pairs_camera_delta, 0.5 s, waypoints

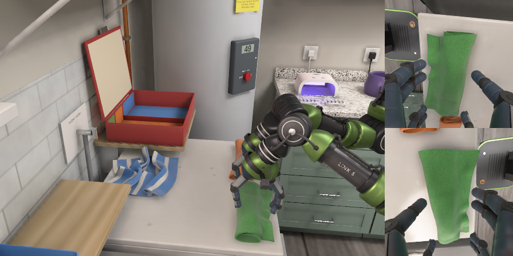R 181 156 977, -1 91 42, 99 6 -12, 73, tips 0 -46 146, 12 45 147, -12 45 147. L 167 200 883, -1 90 43, -99 -6 11, 73, tips 0 46 146, 12 -45 147, -12 -45 147. Base. Camera 628, 1 -91 -42

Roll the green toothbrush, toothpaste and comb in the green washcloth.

R: position x=-16 y=+18 z=+9 rotation rx=-0.1 ry=+0.0 rz=+0.1 grip=+3 thumb thumb_x=+0 thumb_y=-2 thumb_z=+0 index index_x=+0 index_y=+1 index_z=+0 middle middle_x=+0 middle_y=+1 middle_z=+0 | L: position x=-15 y=+17 z=+10 rotation rx=+0.1 ry=+0.0 rz=+0.0 grip=+2 thumb thumb_x=+0 thumb_y=+0 thumb_z=+0 index index_x=+0 index_y=+0 index_z=+0 middle middle_x=+0 middle_y=-1 middle_z=+0 | base forward=+0 left=+0 turn_left=+0.0
